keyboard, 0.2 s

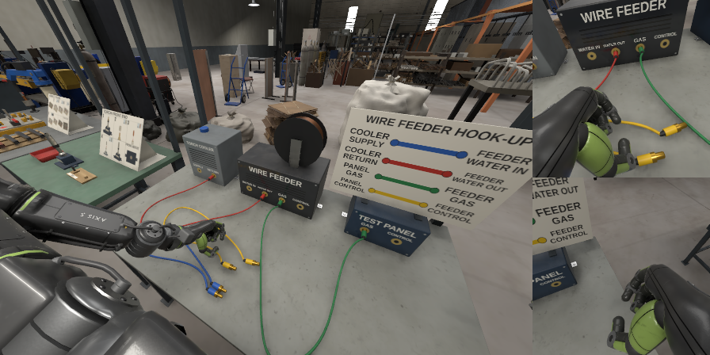R 453 349 111, -28 87 42, 94 16 29, 12, tips 17 27 106, 17 67 108, 6 43 74, -10 40 66, -21 39 60. L -148 522 323, 47 88 -8, -27 5 -96, 12, tips 17 -28 106, 17 -66 108, 7 -43 74, -10 -40 66, -21 -39 60. Base. Camera 599, 0 61 80, 100 0 0

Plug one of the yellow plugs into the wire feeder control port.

L> x1 B 7 -37 0.0
